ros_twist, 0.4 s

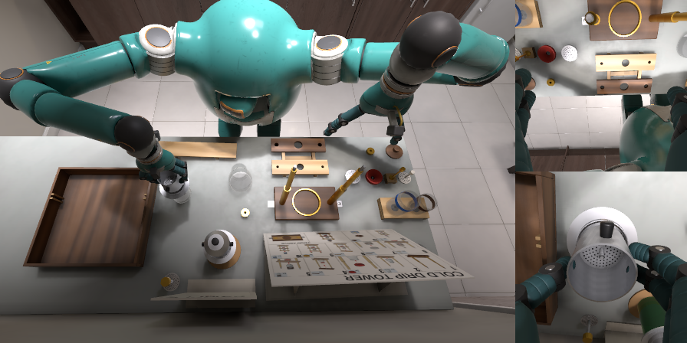R 397 -193 147, 0 -1 -100, -26 97 -1, 50, tips 0 -34 145, 12 33 147, -12 33 147. L 328 293 339, 0 0 -100, 0 -100 0, 126, tips 0 75 145, 12 -74 147, -12 -74 147. Base. Camera 655 71 812, -41 -1 -91, -7 100 2

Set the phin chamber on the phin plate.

right_twist: {linear: {x: -0.001, y: 0.000, z: -0.022}, angular: {x: 0.00, y: 0.00, z: 0.00}}
right_gripper: {position: 0.035}
right_thumb: {thumb_x: 0.000, thumb_y: 0.000, thumb_z: 0.000}
right_index: {index_x: 0.000, index_y: 0.000, index_z: 0.000}
right_middle: {middle_x: 0.000, middle_y: 0.000, middle_z: 0.000}
left_twist: {linear: {x: 0.000, y: 0.000, z: 0.000}, angular: {x: 0.00, y: 0.00, z: 0.00}}
left_gripper: {position: 0.126}
left_thumb: {thumb_x: 0.000, thumb_y: 0.000, thumb_z: 0.000}
left_index: {index_x: 0.000, index_y: 0.000, index_z: 0.000}
left_middle: {middle_x: 0.000, middle_y: 0.000, middle_z: 0.000}
cmd_vel: {linear: {x: 0.000, y: 0.000}, angular: {z: 0.000}}
